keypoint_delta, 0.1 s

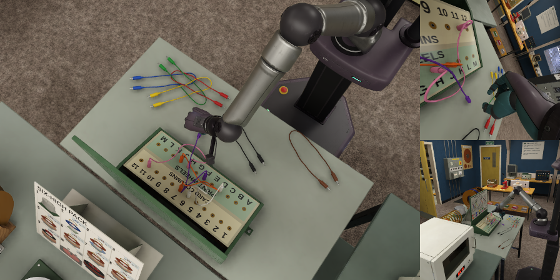R -46 1253 473, 10 95 29, -95 0 32, 11, tips 15 28 124, 16 65 125, 6 43 74, -10 40 66, -22 39 60. Base. Camera 2192, -1 95 32, 100 1 0

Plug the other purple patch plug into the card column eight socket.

R497561503504500499495500501t500500500i500500500m500500500r500500500l500500500 B500500500
